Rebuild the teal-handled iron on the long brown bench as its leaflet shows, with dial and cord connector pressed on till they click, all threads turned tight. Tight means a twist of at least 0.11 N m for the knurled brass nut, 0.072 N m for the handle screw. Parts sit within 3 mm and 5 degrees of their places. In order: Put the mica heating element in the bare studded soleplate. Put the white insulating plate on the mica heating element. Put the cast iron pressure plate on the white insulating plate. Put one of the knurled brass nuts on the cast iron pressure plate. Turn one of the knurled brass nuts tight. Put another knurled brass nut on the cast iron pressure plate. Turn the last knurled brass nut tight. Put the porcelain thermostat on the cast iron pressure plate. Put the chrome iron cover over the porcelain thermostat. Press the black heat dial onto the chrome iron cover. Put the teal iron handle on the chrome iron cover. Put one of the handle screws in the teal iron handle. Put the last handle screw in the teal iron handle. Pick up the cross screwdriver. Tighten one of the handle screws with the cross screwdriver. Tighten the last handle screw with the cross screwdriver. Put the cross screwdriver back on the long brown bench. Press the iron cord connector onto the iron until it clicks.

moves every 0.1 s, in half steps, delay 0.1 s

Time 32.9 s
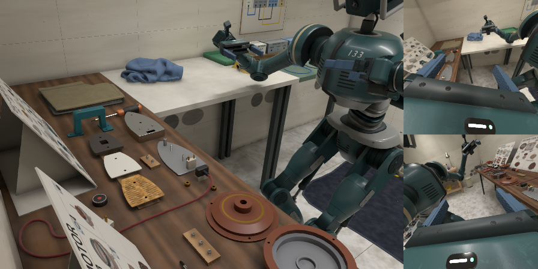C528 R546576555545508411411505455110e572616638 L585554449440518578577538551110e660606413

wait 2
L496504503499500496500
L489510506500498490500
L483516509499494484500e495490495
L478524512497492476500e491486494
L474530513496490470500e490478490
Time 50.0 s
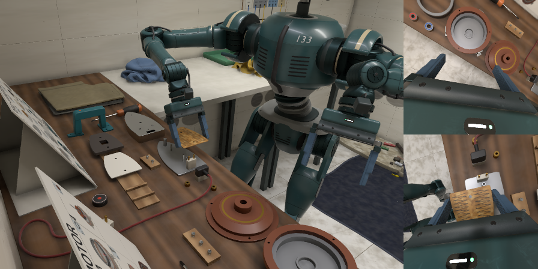C528 R496622467529587459419500441092e455567560 L571596395472587459418500557110e661560420

R468516474
R480518483500500500500
R490518492
R495514497
R498508500
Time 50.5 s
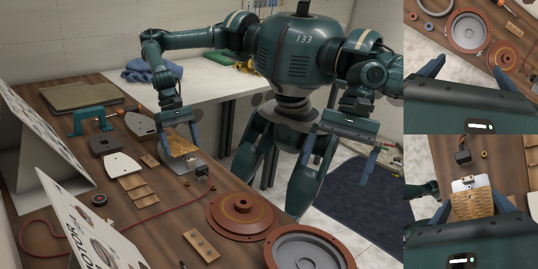C528 R491626462530587460420500441092e455568556 L571596395472587459418500557110e661560420

hold
R500502500
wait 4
R500500500
R500504500
R500506500
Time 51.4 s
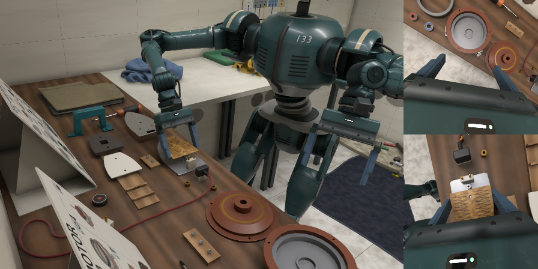C528 R490627461530587460419500441092e455569556 L571596395472587459418500557110e661560420

R500508500
R500510500
R500510500
R498510500
R498510500
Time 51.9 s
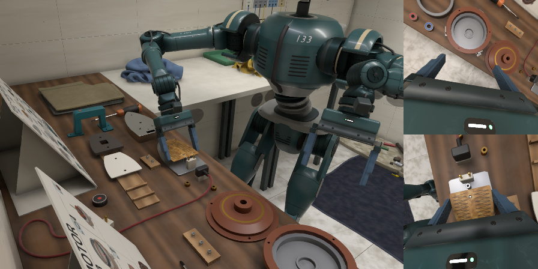C528 R490630461530587460419500441092e455570555 L571596395472587459418500557110e661560420

R500510500
R500510500
R500508500
hold
R500502500
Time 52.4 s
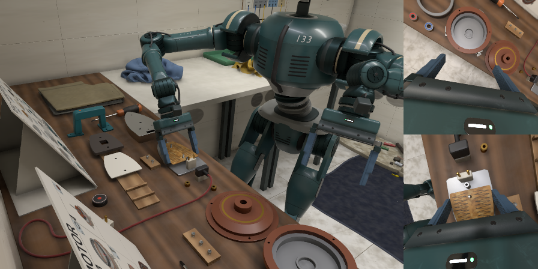C528 R490632461530587460420500441092e455571555 L571596395472587459418500557110e661560420

hold
hold
hold
R500500500500500500514
hold
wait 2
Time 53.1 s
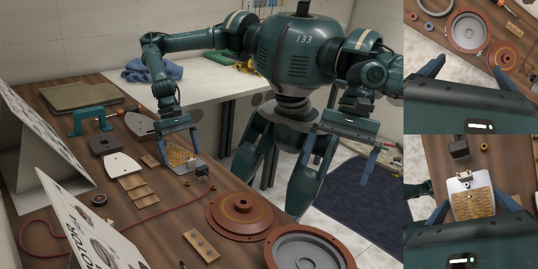C528 R490633461530587460420500441106e455571555 L571596395472587459418500557110e661560420

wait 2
R500494500
R502484500
R498468502500500500504
R495452505
R484444513
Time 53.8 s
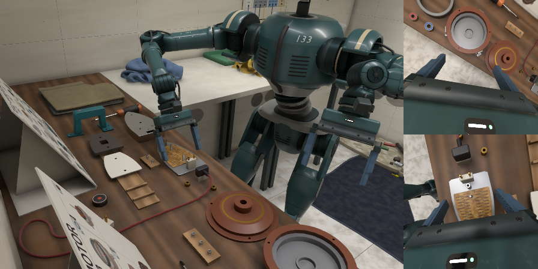C528 R490628462530587460420500441110e455570556 L571596395472587459418500557110e661560420

R473450528
R455460531500502500500
R438478525
R425492501500502500500
R417500473500502500500e498494482
